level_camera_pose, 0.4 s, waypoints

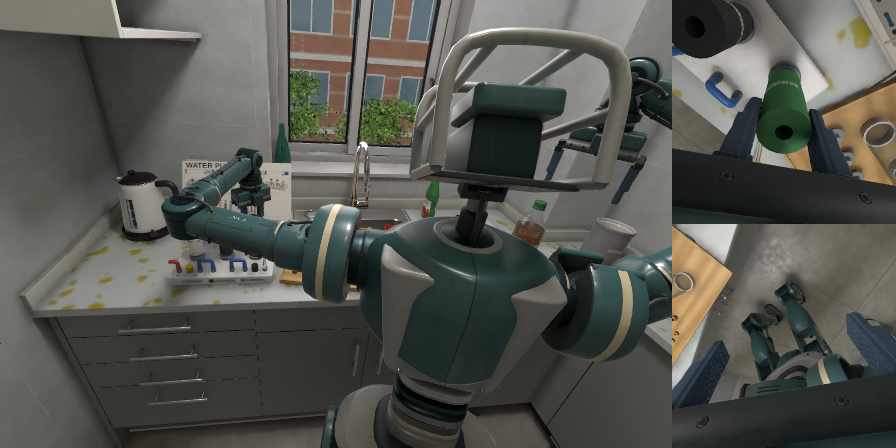R 522 227 603, 0 100 0, 74 0 -67, 110. L -231 519 882, -1 100 0, 73 1 68, 41. Base. Camera 686, 3 50 87, 100 -7 0
R630557401500600500574500433110 L442630470499600500573501568041 B500500500

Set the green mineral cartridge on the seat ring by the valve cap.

L443634470500600500573500568031
